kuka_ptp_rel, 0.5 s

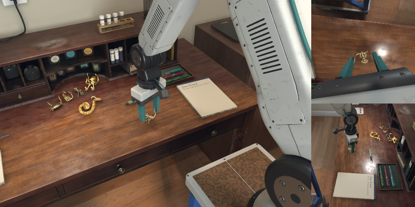R joints 83 31 117 0 32 -12, 302 -546 40, 0 0 -100, 95 32 0, 54. Camera 614 102 662, -36 -69 -63, -89 46 0

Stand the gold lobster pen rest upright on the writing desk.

PTP_REL {A1 0.15, A2 1.19, A3 0.19, A4 -0.03, A5 -1.38, A6 -0.12}
GRIP(78.0)
